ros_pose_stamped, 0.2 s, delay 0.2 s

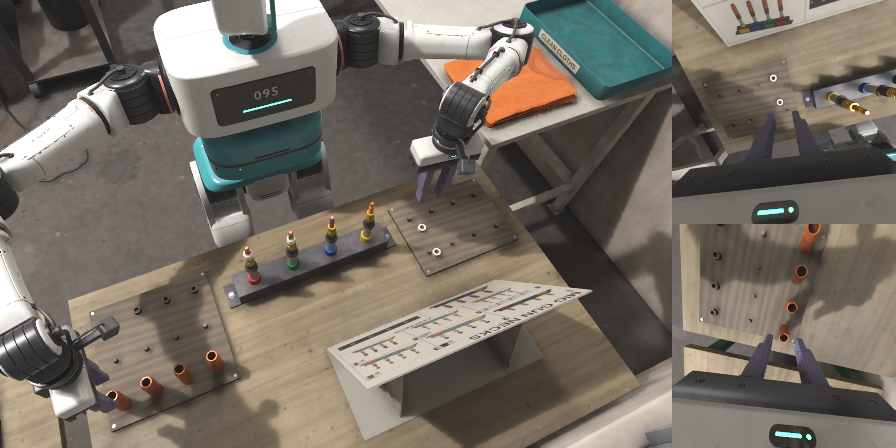R 521 -433 107, 0 0 -100, 99 14 0, 42. L 369 279 158, 0 -1 -100, -8 -100 1, 32. Base. Camera 831 -149 991, -47 22 -85, 37 93 3
right_pose: {position: {x: 0.5209, y: -0.4329, z: 0.1066}, orientation: {x: -0.657, y: -0.754, z: 0.001, w: 0.001}}
right_gripper: {position: 0.0418}
left_pose: {position: {x: 0.3695, y: 0.2790, z: 0.1585}, orientation: {x: 0.999, y: -0.040, z: -0.001, w: 0.004}}
left_gripper: {position: 0.0319}
base: {forward: 0.0000, left: 0.0000, turn_left: 0.000}

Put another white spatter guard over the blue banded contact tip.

right_pose: {position: {x: 0.5211, y: -0.4331, z: 0.1063}, orientation: {x: -0.657, y: -0.754, z: 0.001, w: 0.001}}
left_pose: {position: {x: 0.3703, y: 0.2895, z: 0.0728}, orientation: {x: 0.999, y: -0.040, z: -0.001, w: 0.001}}
